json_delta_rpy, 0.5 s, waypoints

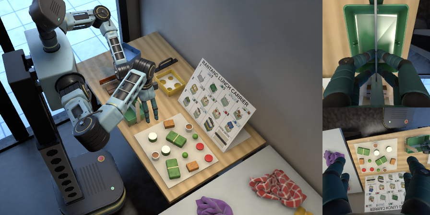R 327 -327 1235, 0 0 -100, 0 100 0, 112, tips 19 -66 131, 19 66 131, -19 66 131, -19 -66 131. L 352 16 889, 1 -7 -100, -99 -14 0, 0, tips 19 6 130, 19 -6 130, -19 -6 131, -19 7 131. Base. Camera 28 -1145 2312, 26 57 -78, 91 -41 0

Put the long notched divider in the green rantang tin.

{"left": {"position": {"x": -0.1, "y": -2.9, "z": -12.2}, "rotation": {"roll": 3.6, "pitch": 0.3, "yaw": 0.0}, "thumb": {"thumb_x": 0.0, "thumb_y": -21.0, "thumb_z": -13.0}, "index": {"index_x": 0.0, "index_y": 32.5, "index_z": -24.8}, "middle": {"middle_x": 0.0, "middle_y": 35.5, "middle_z": -27.4}, "ring": {"ring_x": 0.0, "ring_y": -35.2, "ring_z": -26.3}}, "base": {"forward": 0.2, "left": 0.0, "turn_left": 0.0}}
